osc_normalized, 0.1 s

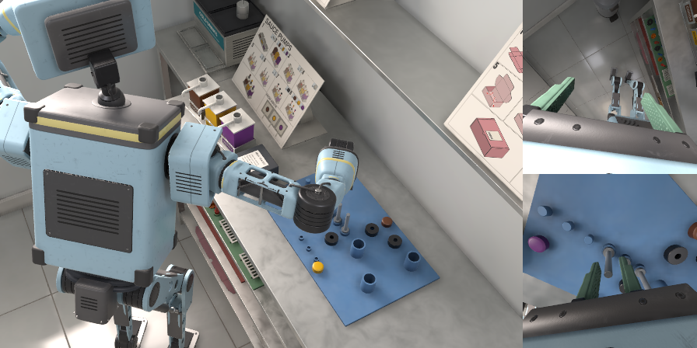R 258 -606 91, -1 0 -100, -2 -100 0, 31. L 357 243 408, 0 0 -100, 0 -100 0, 110. Base. Camera -948 -633 1578, 64 14 -76, 22 -97 1

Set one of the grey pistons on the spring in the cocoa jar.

[0.000, 0.000, 0.000, 0.000, 0.000, 0.000, 1.00, 0.000, 0.000, 0.000, 0.000, 0.000, 0.000, -1.00, 0.000, 0.000, 0.000]
